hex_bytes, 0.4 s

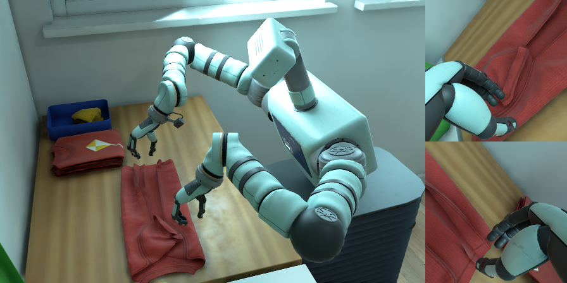R -202 692 1032, 0 100 0, -96 0 -29, 25, tips 13 20 104, 18 57 105, 3 58 105. L -51 691 759, 10 99 3, 95 -11 29, 26, tips 12 -19 105, 18 -58 105, 4 -58 105. Base. Camera 1536, 0 53 85, 100 0 0

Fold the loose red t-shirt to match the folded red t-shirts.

7E07A47C58037FE68E9738017CC8008058368017F782A8018C47987A281F7CE93696E8008288008027CD7F98007D2800800800800
